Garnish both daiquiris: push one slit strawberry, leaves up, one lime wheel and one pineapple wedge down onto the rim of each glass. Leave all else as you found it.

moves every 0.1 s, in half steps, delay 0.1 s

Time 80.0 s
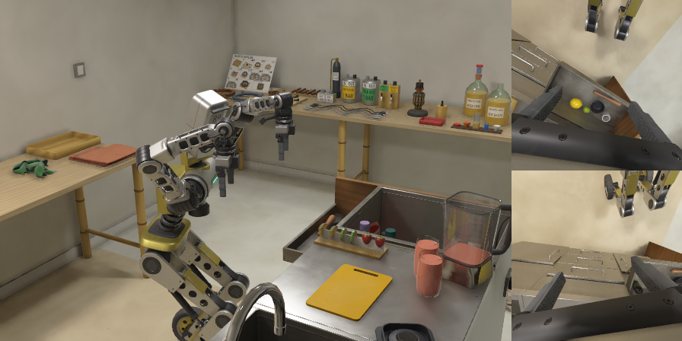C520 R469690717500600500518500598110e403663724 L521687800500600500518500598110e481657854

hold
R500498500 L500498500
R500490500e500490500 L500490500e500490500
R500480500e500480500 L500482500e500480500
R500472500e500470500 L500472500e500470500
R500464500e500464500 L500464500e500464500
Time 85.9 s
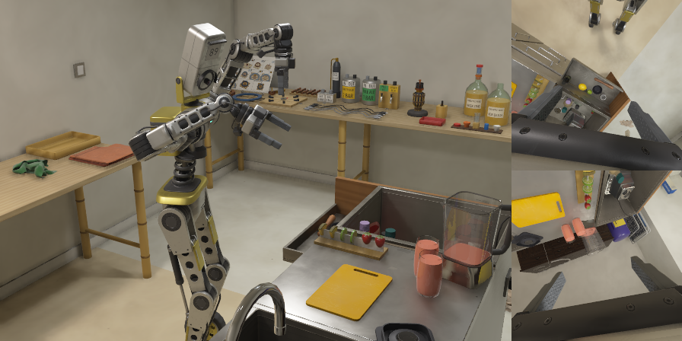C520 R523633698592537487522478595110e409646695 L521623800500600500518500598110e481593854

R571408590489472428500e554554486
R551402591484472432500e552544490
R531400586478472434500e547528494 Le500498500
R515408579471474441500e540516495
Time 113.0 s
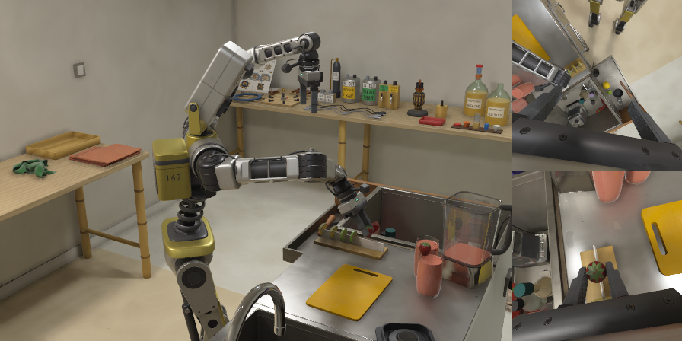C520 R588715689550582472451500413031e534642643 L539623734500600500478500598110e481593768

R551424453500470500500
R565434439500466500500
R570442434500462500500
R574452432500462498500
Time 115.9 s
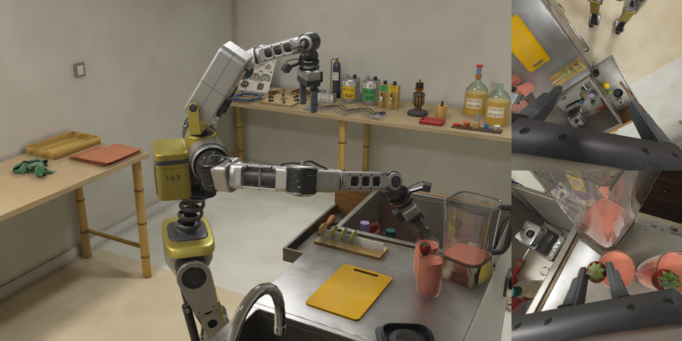C520 R624705656557582505508500400031e526647627 L539623734500600500478500598110e481593768

hold
R500504500498500500510
R500502500498500502508
R500498500
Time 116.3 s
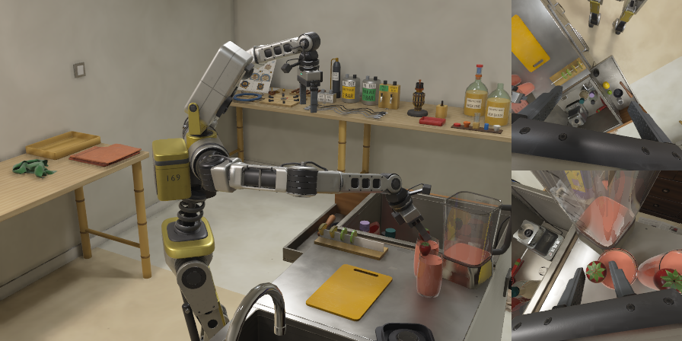C520 R624706656557582504508500400039e527647627 L539623734500600500478500598110e481593768

R500486500
R498474502500500498515
R495464505
R488462511500504500500
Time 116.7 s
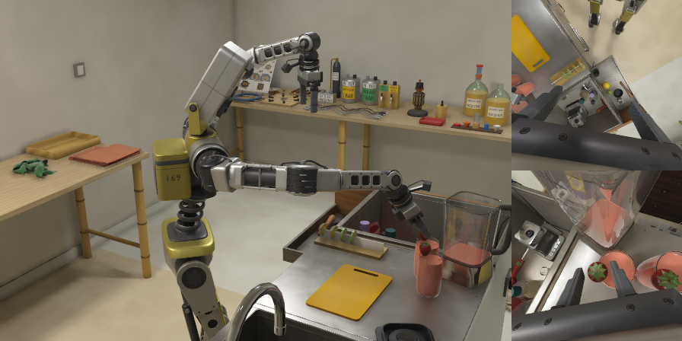C520 R623702657557582504508499400054e526645626 L539623734500600500478500598110e481593768

R467470529502512500500
R447484548500518500500
R429496562500524500500
R422504567500528502500e500472510
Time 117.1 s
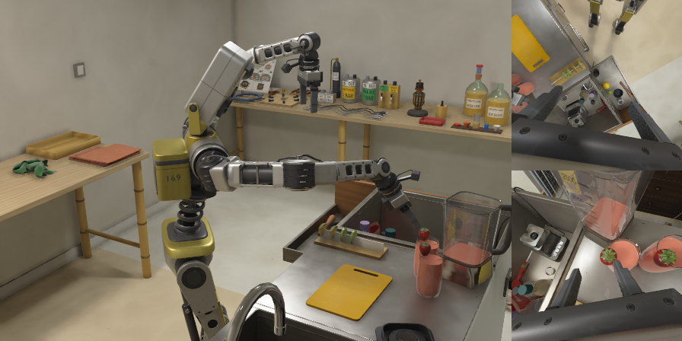C520 R613697666558582498496500400054e524640625 L539623734500600500478500598110e481593768

R421510570500532502500
R421512572500534500500
R421518572500534500500
R422522569500534500500
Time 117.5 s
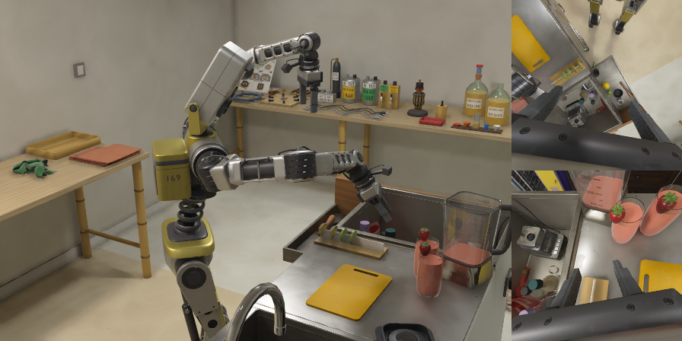C520 R598699678556582486476500403054e526637629 L539623734500600500478500598110e481593768

R422532567500534502500
R426540565500532502500e530502567
R438552556500528500500e528510566
R455560540500522500500e524522556
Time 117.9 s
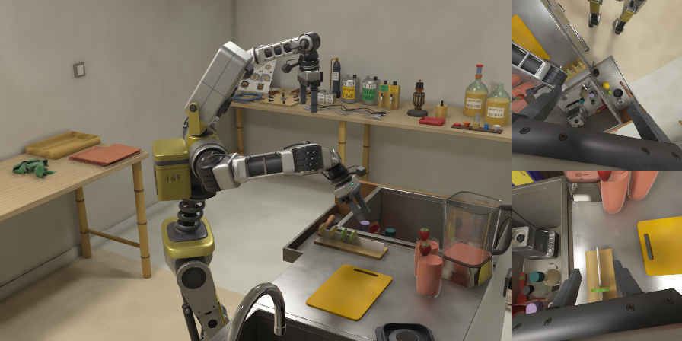C520 R582706692551582473454499411054e531636641 L539623734500600500478500598110e481593768

R474554522502514500500
R491536508
R498518500500502502500
R500506500
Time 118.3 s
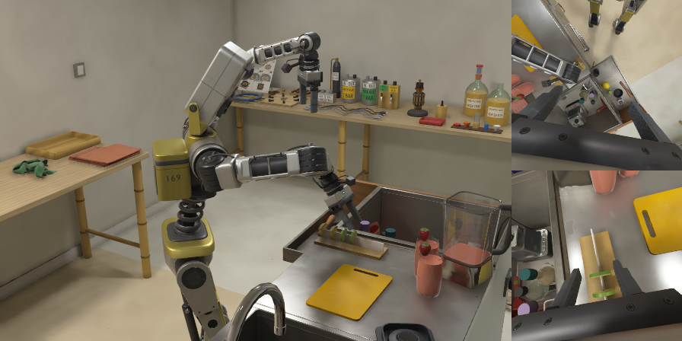C520 R577716696548582469446500416054e535641649 L539623733500600500478500598110e481593768

R502500502500500500500
hold
R500500500
R500504498
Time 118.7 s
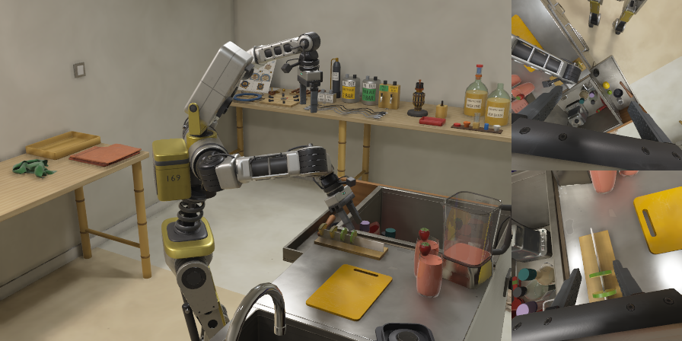C520 R577716696548582469446500416054e535641650 L539623734500600500478500598110e481593768

R502512498502498500500
R502524498
R502534500
R500538500
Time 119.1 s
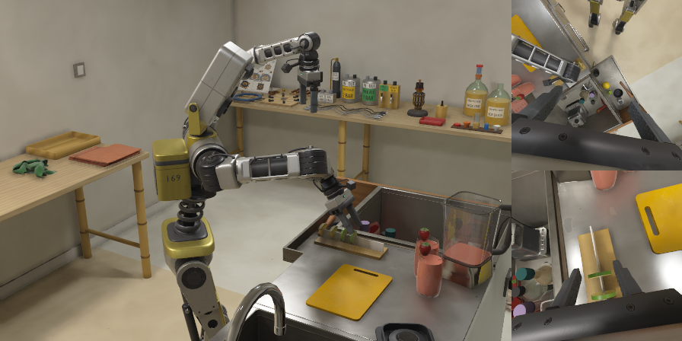C520 R577721696549582470447501415054e536644650 L539623734500600500478500598110e481593768

R500536500
R500528500
R500518500
hold
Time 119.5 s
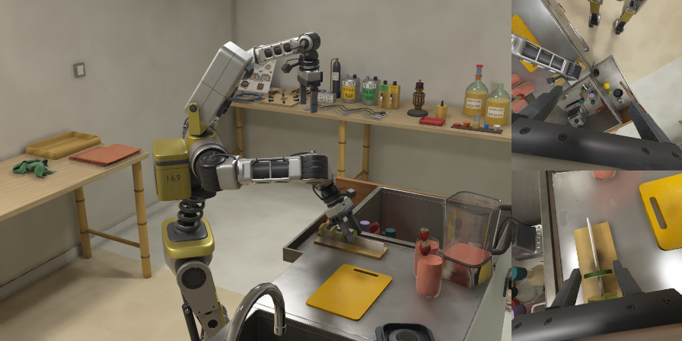C520 R577727696549582470447501415054e536648651 L539623734500600500478500598110e481593768

R500502500
hold
R500500500500500500497
R500500500500500500496
hold
